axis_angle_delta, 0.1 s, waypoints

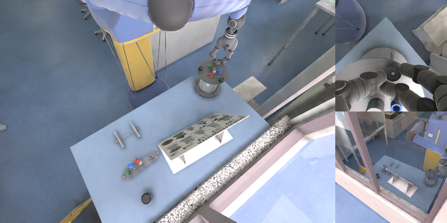R 563 281 193, 0 0 -100, 69 72 0, 3, tips 0 -19 176, 15 22 178, -15 -7 170. Base. Camera 962 -373 922, -35 24 -90, 55 83 0

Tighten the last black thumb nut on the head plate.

position: 0.0 0.3 0.1; rotation: 0.01 0.01 -1.00 14.9; gripper: 0.0; thumb: 0.0 2.4 -1.0; index: 0.0 -2.4 -1.0; middle: 0.0 -0.2 -0.1
base: 0.0 0.0 0.0
